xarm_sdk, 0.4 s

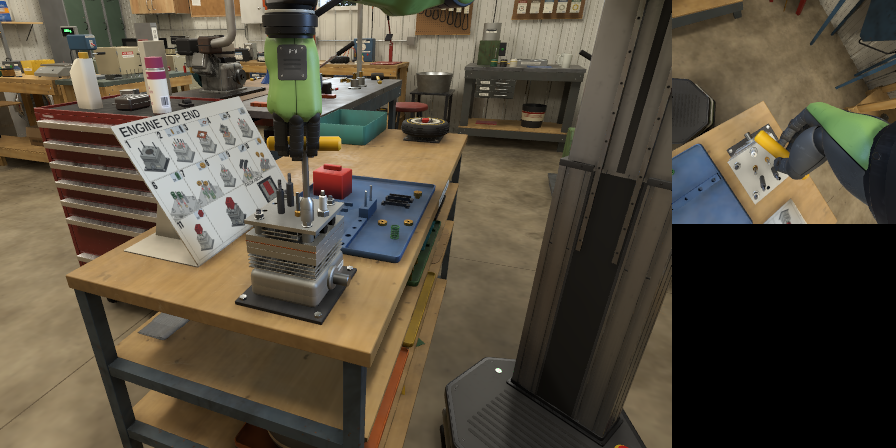R 637 -169 1102, -32 -49 -81, 46 67 -58, 14, tips 15 33 123, 21 63 125, 4 62 125, -13 60 121. Base. Camera 958 321 1240, -55 -72 -42, -79 61 -1
arm.set_servo_cartesian([636.9, -168.6, 1101.5, -144.5, 0.6, 145.8])
arm.set_gripper_position(126)
arm.move_thumb(15.2, 33.2, 123.4)
arm.move_index(21.5, 62.9, 125.1)
arm.move_middle(3.7, 62.1, 124.6)
arm.move_ring(-12.8, 59.7, 121.2)
base.move(0.0, 0.0, 0.0)

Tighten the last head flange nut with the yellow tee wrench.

arm.set_servo_cartesian([620.2, -170.6, 1100.4, -146.9, 6.6, 161.5])
arm.set_gripper_position(4)
arm.move_thumb(15.7, 54.3, 115.3)
arm.move_index(20.6, 48.2, 120.1)
arm.move_middle(4.0, 56.5, 122.4)
arm.move_ring(-12.2, 56.1, 119.8)
